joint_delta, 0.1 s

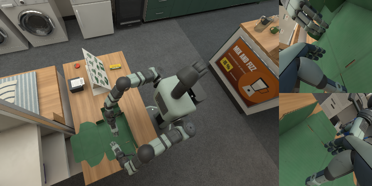R joints 116 -10 6 90 -35 -13 -69, 479 8 88, 5 -1 -100, -2 100 -1, 76, tips 12 -5 105, 18 85 105, 3 84 105, -11 84 102. L joints 108 4 -15 88 -56 -4 -75, 517 143 63, 15 -9 -98, -21 97 -12, 81, tips 13 9 103, 18 -89 104, 3 -89 105, -11 -90 102. Torso joints 771. Base. Camera 452 197 1197, -23 -35 -91, -93 36 9

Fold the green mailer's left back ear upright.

R448497494466505514487504t500494499i500504499m500506500r500506500 L476564503464492538506499t499501500i500500500m500500500 B500500500
